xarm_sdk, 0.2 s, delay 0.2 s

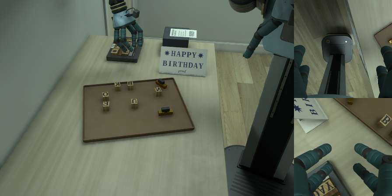R 149 -597 102, 9 40 -91, 98 -22 0, 34, tips 19 -25 131, 19 25 131, -19 25 131, -19 -25 131. L 404 -80 326, 0 0 -100, 0 -100 0, 112, tips 19 66 131, 19 -66 131, -19 -66 131, -19 66 131. Base. Camera 1010 -82 629, -70 -37 -61, -47 88 1
right.set_servo_cartesian([149.4, -597.0, 102.0, -179.7, -24.4, 77.3])
right.set_gripper_position(259)
right.move_thumb(18.7, -25.0, 131.0)
right.move_index(18.6, 25.2, 131.3)
right.move_middle(-18.6, 24.8, 130.7)
right.move_ring(-18.6, -25.2, 131.1)
left.set_servo_cartesian([404.0, -80.0, 326.2, -179.8, 0.1, 0.0])
left.set_gripper_position(850)
left.move_thumb(18.6, 66.1, 131.0)
left.move_index(18.6, -66.1, 131.0)
left.move_middle(-18.6, -66.1, 131.0)
left.move_ring(-18.6, 66.1, 131.0)
base.move(0.0, 0.0, 0.0)

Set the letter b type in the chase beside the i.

right.set_servo_cartesian([247.5, -534.3, 86.7, -180.0, -25.1, 116.9])
right.set_gripper_position(261)
right.move_thumb(18.7, -24.9, 130.9)
right.move_index(18.6, 24.7, 131.3)
right.move_middle(-18.6, 24.5, 130.7)
right.move_ring(-18.6, -24.5, 130.5)
left.set_servo_cartesian([404.2, -79.9, 326.2, -179.9, 0.0, 0.0])
base.move(0.1, 0.2, 0.0)
